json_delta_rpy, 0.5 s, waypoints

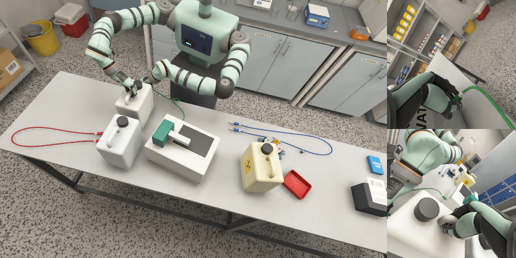R 581 -71 183, 0 0 -100, -2 100 0, 3, tips 13 36 105, 20 50 106, 5 51 105. L 450 -98 55, 15 4 -99, -24 97 0, 10, tips 14 -27 105, 20 -50 106, 5 -49 105. Base. Camera 990 392 853, -50 -17 -85, -48 87 11

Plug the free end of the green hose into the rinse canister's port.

{"right": {"position": {"x": 3.6, "y": 2.6, "z": 2.2}, "thumb": {"thumb_x": 0.0, "thumb_y": 0.2, "thumb_z": 0.3}, "index": {"index_x": 0.0, "index_y": 2.2, "index_z": -0.2}, "middle": {"middle_x": 0.0, "middle_y": -5.7, "middle_z": 0.2}}, "left": {"position": {"x": 0.3, "y": -0.2, "z": -0.5}, "rotation": {"roll": -0.1, "pitch": 0.1, "yaw": 0.0}, "grip": 0.00, "thumb": {"thumb_x": -1.6, "thumb_y": -14.1, "thumb_z": -4.4}, "index": {"index_x": -1.6, "index_y": 6.6, "index_z": -2.5}, "middle": {"middle_x": -0.4, "middle_y": 7.0, "middle_z": -3.0}}, "base": {"forward": 0.1, "left": 0.0, "turn_left": 0.0}}
